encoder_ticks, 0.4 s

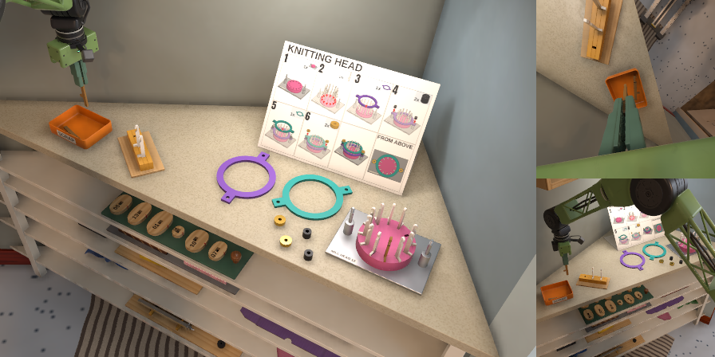R joints 4 44 79 0 57 -56, 979 -57 189, 0 0 -100, -79 62 0, 4. Torso joints 618. Camera -193 -433 1004, 71 -7 -70, -5 -100 5
2089,2546,2952,2049,2695,1416,4,618

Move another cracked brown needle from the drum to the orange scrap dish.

2100,2536,2983,2178,2569,1158,0,618
